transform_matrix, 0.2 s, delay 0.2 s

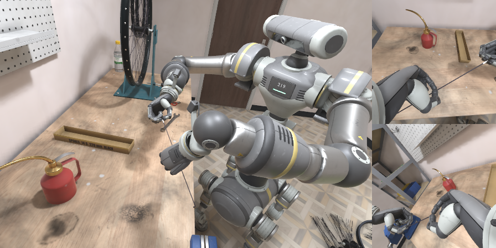R 603 -172 1084, 36 88 -30, 87 -43 -23, 0, tips 15 31 91, 16 45 92, 6 37 58, -9 34 52, -18 33 47. L 644 -54 1046, -59 -32 -74, -79 42 45, 0, tips 14 -33 91, 16 -43 92, 6 -37 57, -8 -34 51, -18 -34 47. Camera 938 215 1413, -64 -55 -54, -71 69 13
right matrix: 0.330 0.873 0.359 0.603 0.178 -0.431 0.885 -0.172 0.927 -0.228 -0.297 1.084; gripper: 0.000; thumb: 0.015 0.031 0.091; index: 0.016 0.045 0.092; middle: 0.006 0.037 0.058; ring: -0.009 0.034 0.052; little: -0.018 0.033 0.047
left matrix: -0.166 -0.790 -0.590 0.644 -0.850 0.418 -0.320 -0.054 0.499 0.448 -0.742 1.046; gripper: 0.000; thumb: 0.014 -0.033 0.091; index: 0.016 -0.043 0.092; middle: 0.006 -0.037 0.057; ring: -0.008 -0.034 0.051; little: -0.018 -0.034 0.047

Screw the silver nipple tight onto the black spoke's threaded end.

right matrix: 0.880 0.307 0.362 0.600 -0.219 -0.415 0.883 -0.170 0.422 -0.856 -0.298 1.083; thumb: 0.015 0.034 0.089; index: 0.016 0.042 0.091; ring: -0.009 0.034 0.051; little: -0.017 0.033 0.047
left matrix: -0.167 -0.790 -0.590 0.644 -0.850 0.418 -0.320 -0.054 0.499 0.448 -0.741 1.045; thumb: 0.015 -0.035 0.090; index: 0.016 -0.041 0.090; middle: 0.005 -0.037 0.057; ring: -0.008 -0.035 0.051
